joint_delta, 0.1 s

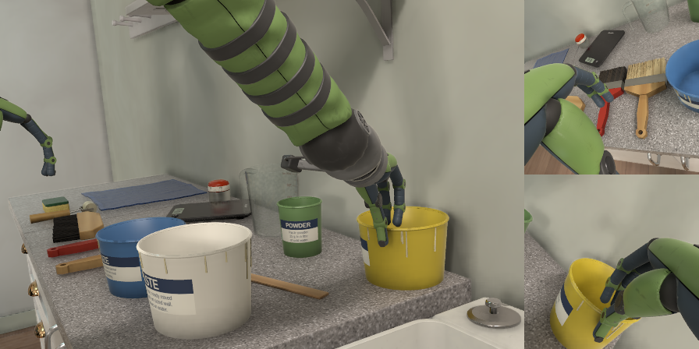R joints 32 43 6 82 116 16 -151, 803 -530 102, 42 0 -91, 91 0 42, 28, tips 15 20 147, 23 62 144, 6 63 144. L joints -40 25 -16 118 -70 26 82, 578 49 205, 0 0 -100, -100 0 0, 118, tips 15 27 141, 23 -110 144, 6 -110 144. Torso joints 529. Camera 47 -824 331, 82 55 -17, 55 -83 -8

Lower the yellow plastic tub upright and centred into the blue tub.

R496504492501512507490492t500505500i500495500m500495500
